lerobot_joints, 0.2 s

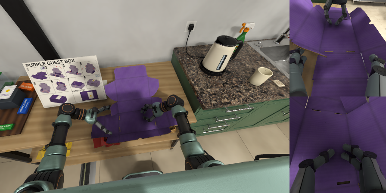R joints 8 -3 82 42 -81 -10, 492 -49 821, 15 70 -70, 97 3 23, 17, tips 0 -17 144, 12 20 147, -12 15 145. L joints 11 15 76 69 -91 -4, 468 153 853, 0 -82 -57, -100 0 0, 126, tips 0 84 140, 12 -84 141, -12 -83 141. Torso joints 780. Base. Head -7 54. Camera 121 -7 1532, 58 -7 -81, -12 -99 0
{"right_j1.pos": 7.9, "right_j2.pos": -3.5, "right_j3.pos": 81.7, "right_j4.pos": 41.6, "right_j5.pos": -81.0, "right_j6.pos": -10.3, "right_grip.pos": 13, "right_thumb_x.pos": 0.0, "right_thumb_y.pos": -16.5, "right_thumb_z.pos": 144.0, "right_index_x.pos": 11.5, "right_index_y.pos": 19.8, "right_index_z.pos": 146.7, "right_middle_x.pos": -11.5, "right_middle_y.pos": 15.4, "right_middle_z.pos": 145.4, "left_j1.pos": 10.6, "left_j2.pos": 14.6, "left_j3.pos": 76.3, "left_j4.pos": 69.2, "left_j5.pos": -91.4, "left_j6.pos": -3.9, "left_grip.pos": 100, "left_thumb_x.pos": 0.0, "left_thumb_y.pos": 84.2, "left_thumb_z.pos": 140.0, "left_index_x.pos": 11.5, "left_index_y.pos": -83.9, "left_index_z.pos": 140.5, "left_middle_x.pos": -11.5, "left_middle_y.pos": -83.4, "left_middle_z.pos": 141.2, "t1.pos": 780.0, "forward.pos": 0.0, "left.pos": 0.0, "turn_left.pos": 0.0, "pan.pos": -7.0, "tilt.pos": 54.0}

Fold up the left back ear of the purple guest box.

{"right_j1.pos": 8.2, "right_j2.pos": -3.6, "right_j3.pos": 79.2, "right_j4.pos": 41.1, "right_j5.pos": -80.4, "right_j6.pos": -11.0, "right_grip.pos": 34, "right_thumb_x.pos": 0.0, "right_thumb_y.pos": -32.7, "right_thumb_z.pos": 147.9, "right_index_x.pos": 11.5, "right_index_y.pos": 20.3, "right_index_z.pos": 146.5, "right_middle_x.pos": -11.5, "right_middle_y.pos": 33.9, "right_middle_z.pos": 151.4, "left_j1.pos": 10.5, "left_j2.pos": 11.9, "left_j3.pos": 78.7, "left_j4.pos": 66.7, "left_j5.pos": -91.9, "left_j6.pos": -1.7, "left_grip.pos": 100, "left_thumb_x.pos": 0.0, "left_thumb_y.pos": 81.7, "left_thumb_z.pos": 141.6, "left_index_x.pos": 11.5, "left_index_y.pos": -85.0, "left_index_z.pos": 139.9, "left_middle_x.pos": -11.5, "left_middle_y.pos": -80.2, "left_middle_z.pos": 142.9, "t1.pos": 779.0, "forward.pos": 0.0, "left.pos": 0.1, "turn_left.pos": 0.0, "pan.pos": -7.0, "tilt.pos": 54.0}
